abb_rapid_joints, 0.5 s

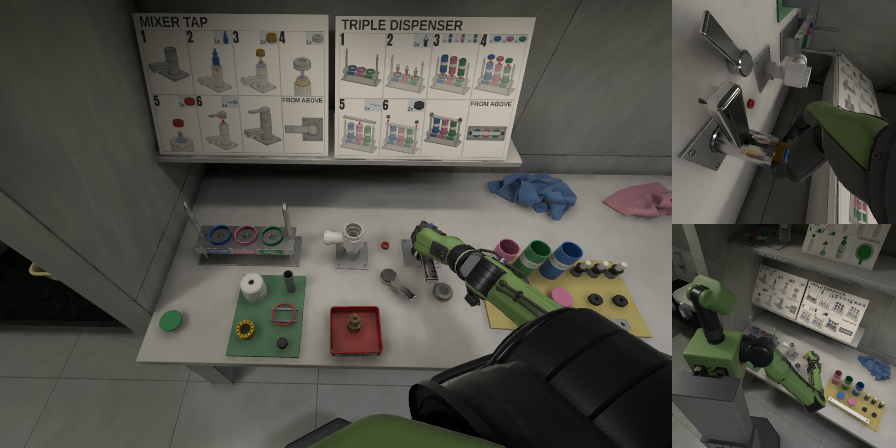R joints -23 44 91 0 -28, 453 -451 115, 68 -57 -47, 64 77 0, 18, tips 15 24 124, 15 71 125, 7 44 72, -10 40 64. Torso joints 880. Base. Head -25 53. Camera 117 -32 787, 55 -25 -80, -42 -91 0
MoveAbsJ [-22.5,44.2,90.7,-0.1,-28.3], vmax, fine, tool0;
g_MoveTo 18.2;
Set_thumb [15.2,24.2,124.0];
Set_index [14.9,70.9,125.3];
Set_middle [6.6,43.9,72.3];
Set_ring [-9.9,40.4,64.5];
Set_torso [879.8];
Set_base [0.0,0.0,0.0];
Set_head [-25.0,53.0];

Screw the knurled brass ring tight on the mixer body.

MoveAbsJ [-18.2,42.0,98.0,-25.2,-15.5], vmax, fine, tool0;
g_MoveTo 2.6;
Set_thumb [17.2,46.3,118.0];
Set_index [18.0,48.9,118.6];
Set_middle [6.6,43.9,66.5];
Set_ring [-9.9,40.5,58.6];
